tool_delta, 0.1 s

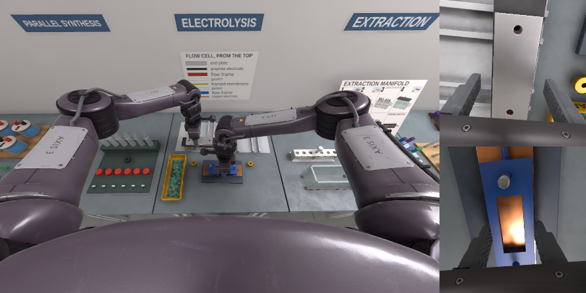R 21 654 289, 0 100 0, 3 0 100, 49. L -115 623 445, 0 100 0, -2 0 -100, 76. Base. Head 0 57. Camera 1545, 0 84 54, 100 0 0

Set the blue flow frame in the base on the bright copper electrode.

R500500500500500500493 L500501505500500500500 B500500500 E500499
